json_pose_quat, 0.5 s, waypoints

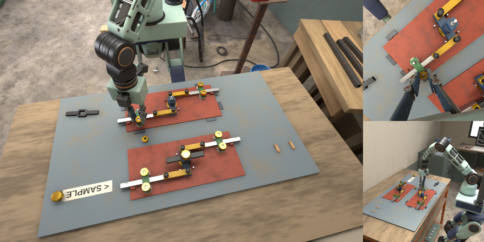R 492 -99 66, 0 0 -100, 38 92 0, 24. Base. Camera 863 -27 615, -51 12 -85, 20 98 2
{"arm": {"position": [0.492, -0.099, 0.066], "rotation": [0.002, 0.196, 0.981, 0.001], "gripper": 0.024}, "base": [0.000, 0.000, 0.000]}

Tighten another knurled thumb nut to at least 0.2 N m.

{"arm": {"position": [0.494, -0.099, 0.067], "rotation": [0.001, 0.345, 0.939, 0.001], "gripper": 0.013}}
